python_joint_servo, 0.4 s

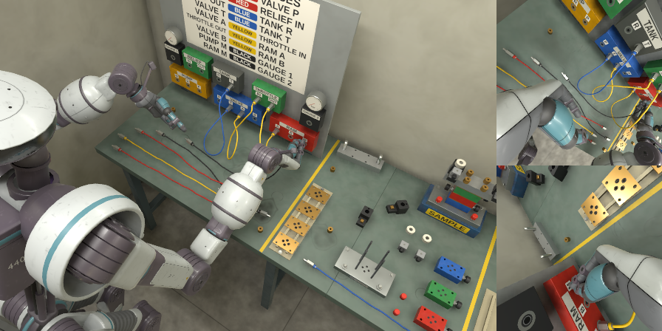R joints 37 4 3 100 -1 -66 152, 849 -290 912, 97 20 -11, -1 -44 -90, 0, tips 23 58 151, 36 61 154, 8 54 150. L joints 48 41 -27 123 71 -85 123, 589 61 1023, -7 -94 -34, -40 -29 87, 16, tips 22 -32 153, 23 -83 155, 9 -54 93. Torso joints 500. Base. Camera -68 -651 2067, 50 32 -80, 56 -83 2
right.servo_j([0.644, 0.073, 0.048, 1.752, -0.017, -1.160, 2.656])
right.gripper.move(0.000)
right.move_thumb(0.023, 0.058, 0.151)
right.move_index(0.036, 0.061, 0.154)
right.move_middle(0.008, 0.054, 0.150)
left.servo_j([0.840, 0.713, -0.479, 2.150, 1.236, -1.481, 2.151])
left.gripper.move(0.016)
left.move_thumb(0.022, -0.032, 0.153)
left.move_index(0.023, -0.083, 0.155)
left.move_middle(0.009, -0.054, 0.093)
torso.move(0.500)
base.move(0.000, 0.000, 0.000)

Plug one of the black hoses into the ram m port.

right.servo_j([0.647, 0.076, 0.050, 1.744, -0.012, -1.152, 2.651])
right.move_thumb(0.026, 0.085, 0.138)
right.move_index(0.028, 0.044, 0.146)
right.move_middle(0.007, 0.050, 0.146)
left.servo_j([0.842, 0.711, -0.481, 2.148, 1.235, -1.482, 2.151])
left.move_middle(0.009, -0.055, 0.092)
base.move(0.000, 0.000, -0.001)
